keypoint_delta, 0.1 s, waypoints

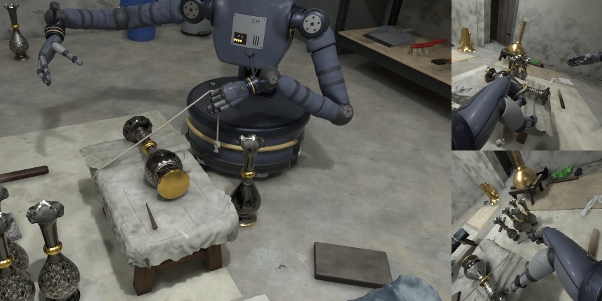R -497 566 1351, 69 54 -49, -68 24 -69, 96, tips 15 -12 123, 21 106 124, 4 106 125, -13 107 122, -28 104 102. L -22 644 1356, -77 57 29, 46 19 87, 4, tips 15 -17 124, 20 -36 70, 5 -36 71, -12 -78 122, -27 -80 109. Camera 1056, 3 53 85, 100 -6 0

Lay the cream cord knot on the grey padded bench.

R500500500t500500500i500500500r500500500 L499500499498499496503501504i500500500m500500500r500500500l500500500
